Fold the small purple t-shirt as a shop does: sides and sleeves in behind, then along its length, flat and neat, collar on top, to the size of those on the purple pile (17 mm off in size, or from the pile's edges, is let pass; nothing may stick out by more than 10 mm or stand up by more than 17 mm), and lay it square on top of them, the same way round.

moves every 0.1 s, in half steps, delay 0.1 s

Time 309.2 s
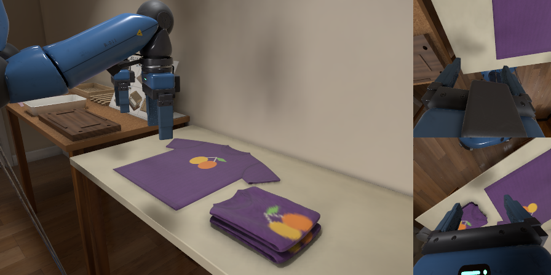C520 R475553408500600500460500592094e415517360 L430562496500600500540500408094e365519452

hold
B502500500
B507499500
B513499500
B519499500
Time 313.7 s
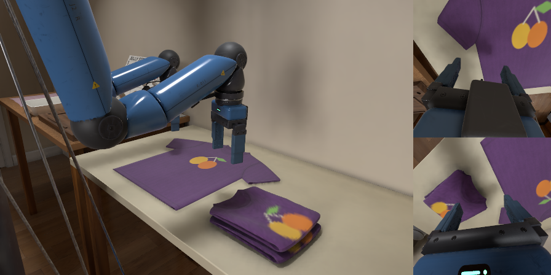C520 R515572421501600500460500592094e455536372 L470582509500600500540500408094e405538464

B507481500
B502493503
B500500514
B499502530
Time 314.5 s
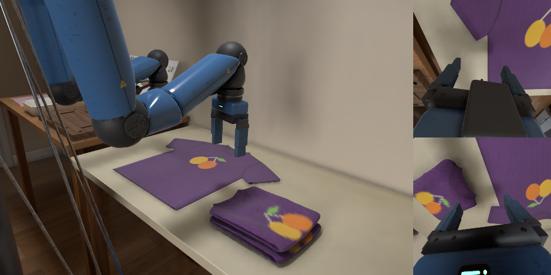C520 R515572433500600500446500584094e464536374 L456582513500600500554500416094e402538459

B500499563
B500500557
B500501547
B500501533
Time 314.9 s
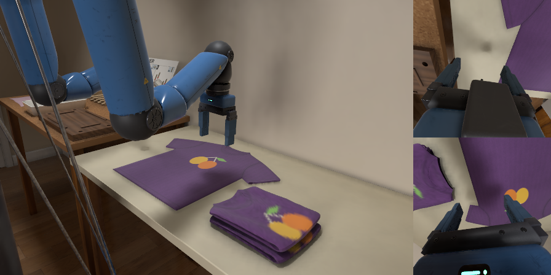C520 R508572450500600500433500574094e468536385 L437581519500600500567500426094e390538456

B500500516
hold
hold
hold
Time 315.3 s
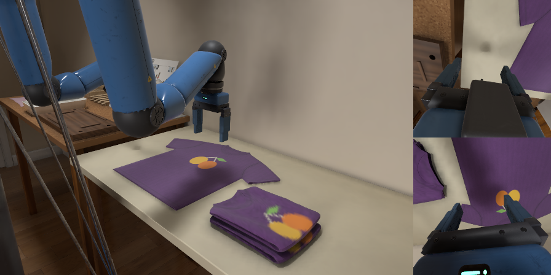C520 R505572456500600500428500570094e468536389 L429582521500600500572500430094e386538455

hold
hold
hold
hold
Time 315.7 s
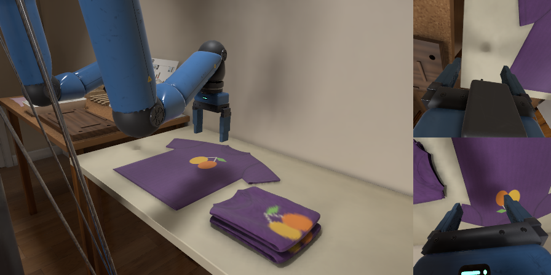C520 R504572457500600500428500570094e468536389 L429582521500600500572500430094e386538455

hold
R485502501500500500460 L521498501500500500460
R469504504500500500460 L541498504500500500460
R458504504500500500460 L551500505500500500460
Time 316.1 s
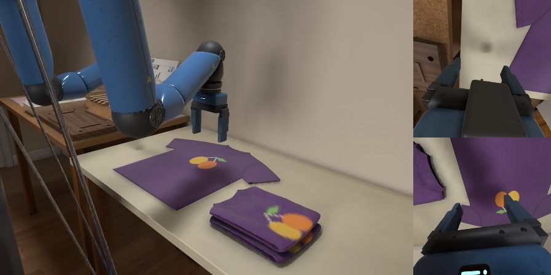C520 R503572457500600500428500570094e467537389 L431581521500600500572500430094e387538456

R453506502 L559498506500500500460
R448506503500500500466 L568498505500500500468
R446506504 L576498506
R441508505 L581496505
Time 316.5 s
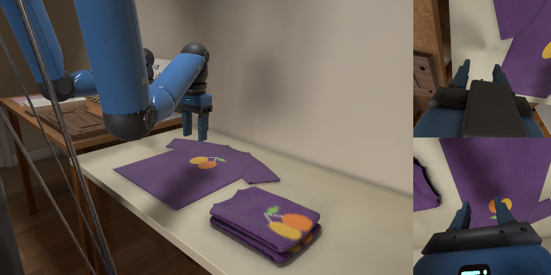C520 R491574458501600500428500570054e464537386 L447581522499600500572501430052e394536462

R437508505 L585496506
R435508505 L587498507501502498500
R434508507499502502500 L587498507
R432508506 L588496508
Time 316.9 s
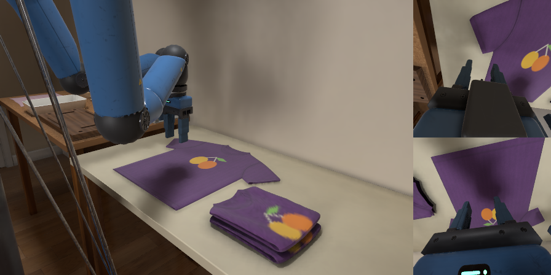C520 R477576459501600500428500570045e461538383 L466581524500600500571501430045e405533470

R432508506 L588496508
R435508505 L587496507
R437508505 L585496506
R439508504 L580496507
